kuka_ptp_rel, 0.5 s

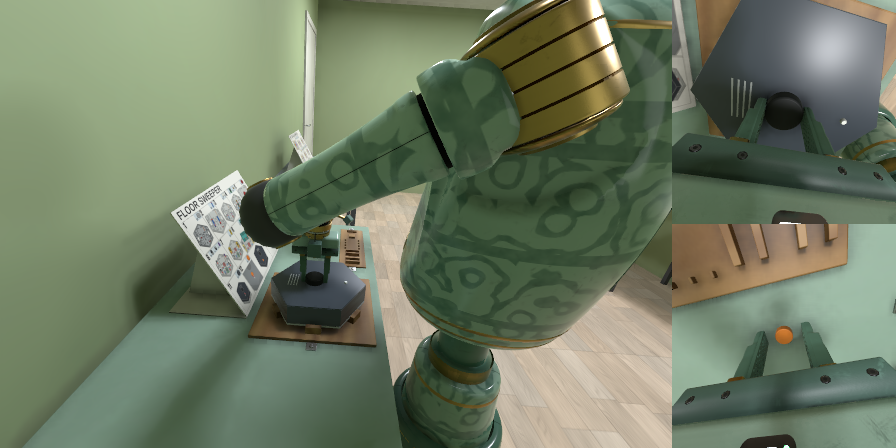R joints 53 39 -85 68 87 -73 33, 460 -304 14, -1 -1 -100, -35 94 -1, 44. L joints 60 4 -94 82 87 -97 41, 362 -37 90, 0 1 -100, -94 -35 0, 44. Torso joints 454. Base. Camera 81 569 512, 33 -86 -38, -92 -38 6

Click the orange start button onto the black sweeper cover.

R: PTP_REL {A1 0.03, A2 -0.16, A3 0.07, A4 -0.40, A5 0.18, A6 -0.02, A7 -0.31}
L: PTP_REL {A1 -1.09, A2 -0.49, A3 -0.11, A4 -2.02, A5 -1.36, A6 1.38, A7 -1.65}
L: GRIP(34.4)
